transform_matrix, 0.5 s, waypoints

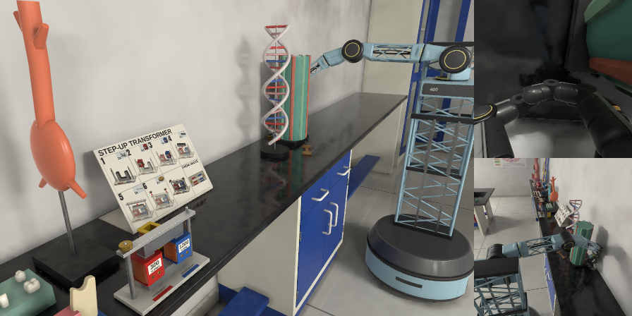R 242 -875 13, 3 4 -100, 100 6 3, 41, tips 0 -33 158, 30 -26 121, 0 31 160, -30 123 158. Base. Camera 2144 77 594, -77 -54 -34, -56 82 -2
matrix: -0.058 0.998 0.027 0.242 0.998 0.057 0.036 -0.875 0.034 0.029 -0.999 0.013; gripper: 0.041; thumb: 0.000 -0.033 0.158; index: 0.030 -0.026 0.121; middle: 0.000 0.031 0.160; ring: -0.030 0.123 0.158
base: 0.000 0.000 0.000

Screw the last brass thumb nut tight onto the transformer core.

matrix: -0.059 0.998 0.019 0.237 0.998 0.058 0.037 -0.876 0.036 0.021 -0.999 0.008; thumb: 0.000 -0.034 0.157; index: 0.030 -0.025 0.120; ring: -0.030 0.124 0.158
